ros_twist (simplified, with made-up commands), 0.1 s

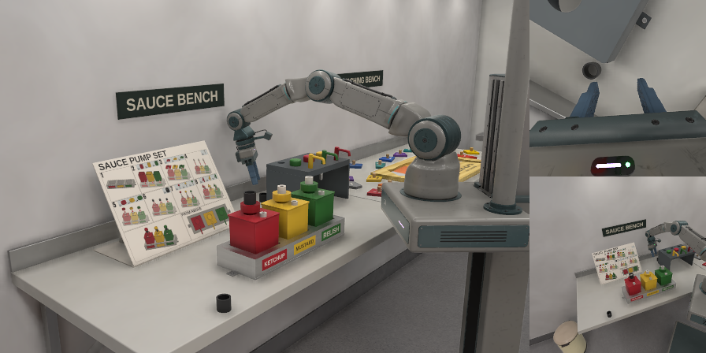R 565 -397 101, -25 3 -97, 8 100 0, 55. Base. Camera 508 1374 564, 1 -97 -25, -100 -1 -1

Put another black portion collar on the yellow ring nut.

twist: {linear: {x: -0.025, y: -0.140, z: -0.067}, angular: {x: -0.03, y: 0.03, z: 0.19}}
gripper: {position: 0.055}
cmd_vel: {linear: {x: 0.000, y: 0.000}, angular: {z: 0.00}}
